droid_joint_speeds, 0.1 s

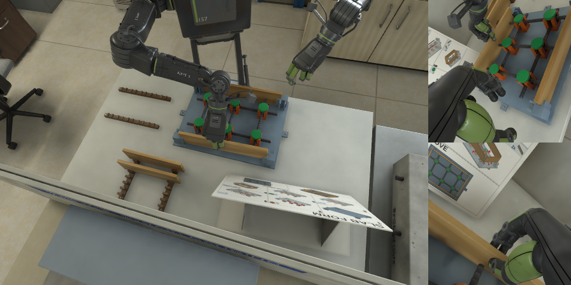R joints 101 14 -109 88 64 -77 100, 563 -37 88, -2 1 -100, 94 -34 -2, 7, tips 14 34 124, 24 57 125, 6 56 125, -10 43 56, -22 42 51. L joints 66 72 -45 116 104 -77 -19, 404 255 192, 1 0 -100, -49 87 0, 49, tips 15 -15 124, 24 -79 125, 6 -78 125, -10 -40 66, -22 -40 60. Torso joints 351. Base. Camera 976 -28 916, -45 -4 -89, 10 99 -9

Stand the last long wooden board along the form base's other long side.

[-0.07, 0.01, -0.03, 0.00, -0.07, 0.04, 0.04, 1.00, 0.000, 0.000, 0.000, 0.000, 0.000, 0.000, 0.000, 0.000, 0.000, 0.000, 0.000, 0.000, 0.000, 0.000, 0.000, 0.00, 0.00, 0.00, 0.01, 0.00, 0.00, 0.01, 0.49, 0.000, 0.000, 0.000, 0.000, 0.000, 0.000, 0.000, 0.000, 0.000, 0.000, 0.000, 0.000, 0.000, 0.000, 0.000, 0.000, 0.000, 0.000, 0.00]
